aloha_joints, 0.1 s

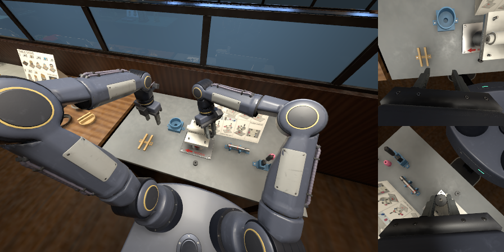R joints -16 57 42 76 -42 104 -164, 401 17 233, -27 -32 -91, -77 64 0, 28. L joints 9 6 3 106 -22 67 -8, 386 312 259, 0 -1 -100, -17 -98 0, 55. Torso joints 517. Base. Camera 44 23 743, 58 17 -79, 28 -96 0
[0.156, 0.104, 0.047, 1.845, -0.379, 1.174, -0.140, 0.50, -0.271, 0.989, 0.737, 1.318, -0.730, 1.816, -2.866, 0.25, 0.517, 0.000, 0.000, 0.000]

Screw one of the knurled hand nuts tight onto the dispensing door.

[0.224, 0.079, -0.030, 1.807, -0.364, 1.185, -0.012, 0.50, -0.315, 1.047, 0.744, 1.345, -0.800, 1.775, -2.948, 0.14, 0.517, 0.000, 0.000, 0.000]
